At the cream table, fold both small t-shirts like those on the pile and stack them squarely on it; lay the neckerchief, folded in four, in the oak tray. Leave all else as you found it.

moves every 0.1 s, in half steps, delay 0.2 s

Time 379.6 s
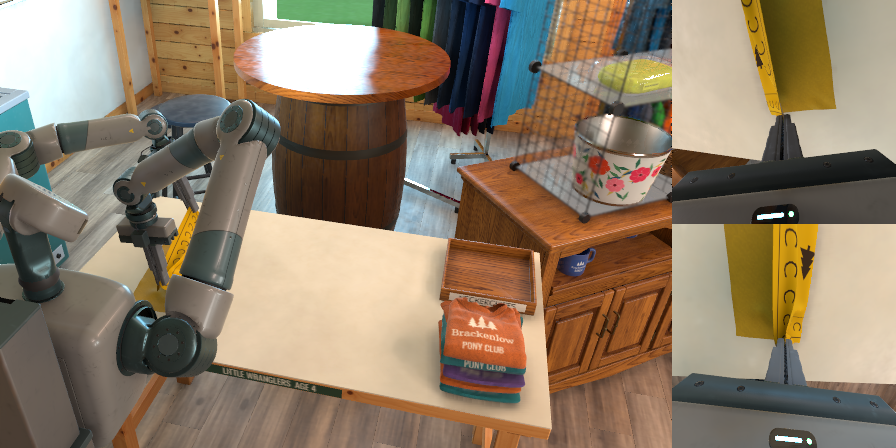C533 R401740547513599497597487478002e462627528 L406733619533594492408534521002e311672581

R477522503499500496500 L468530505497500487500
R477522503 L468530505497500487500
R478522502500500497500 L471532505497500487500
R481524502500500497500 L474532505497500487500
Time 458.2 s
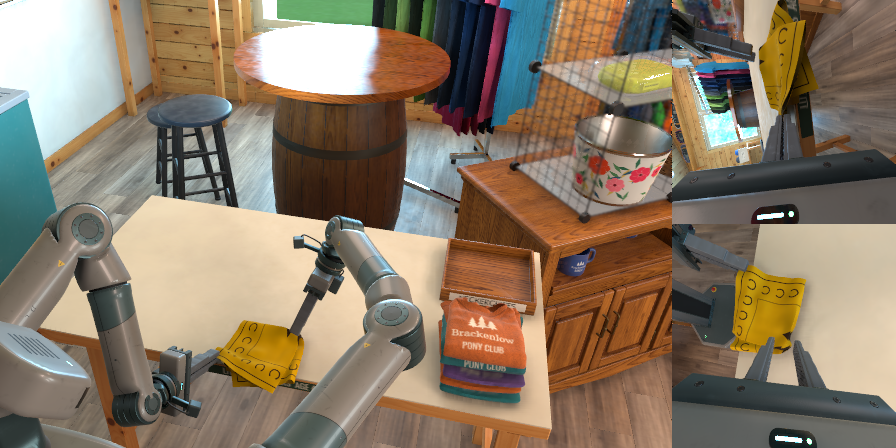C533 R486748520460591486521524595035e533684446 L440752502535539585491592461002e384657482

R530438487518506517500 L498422520465498510500
R519442485516506518500 L498420520469496512500
R509446483516508521504 L495420519471494512500e449416444
R504448482516508521500 L493418521474494512500e460424442
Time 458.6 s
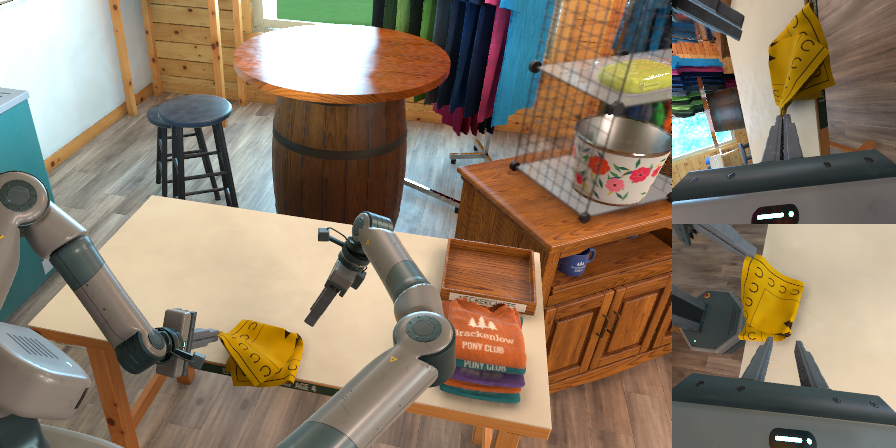C533 R494737517452588498522515596040e545682435 L439740505531560574486580441002e362641479

R501450479516508521500 L489416521474494512500e466434446
R500450477516508521500 L487414523474494512500
R497448477516510521504 L487412523473494514500
R497452477514510522500 L484412522473494514500
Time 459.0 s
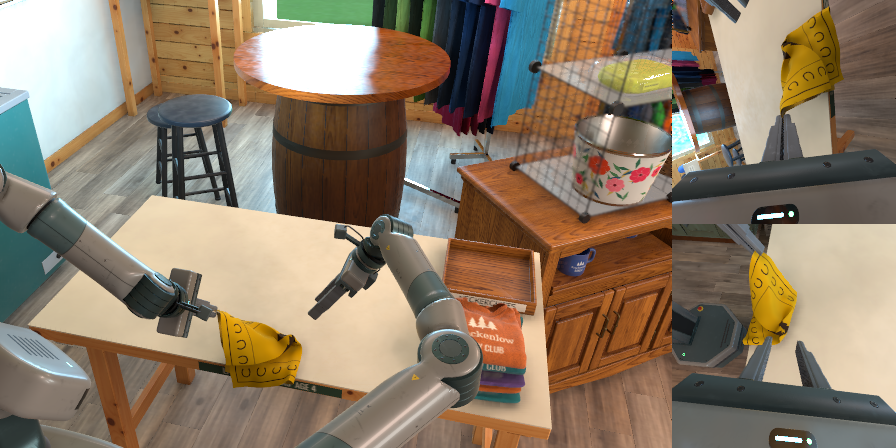C533 R496729514442581509526508596044e553682425 L439726509523573564483568429002e354627468

R496452478514508522500 L484414522473494514500
R494454479514508522500e529512452 L483414521475494514500
R489454483513508523505e524510459 L480414520477494516500
R482454486511508524500 L479414519481494518500
